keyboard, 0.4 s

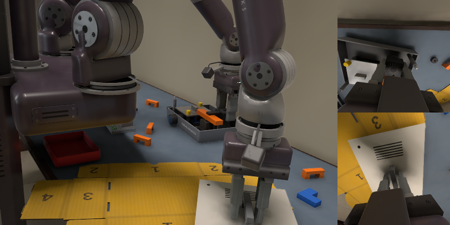R 143 307 457, 0 100 0, 99 0 -14, 28. L 188 305 945, 0 100 0, 42 0 -91, 43. Base. Camera 360, 2 31 95, 100 -6 0

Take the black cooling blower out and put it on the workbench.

R> r18 w1 L> r7 x10
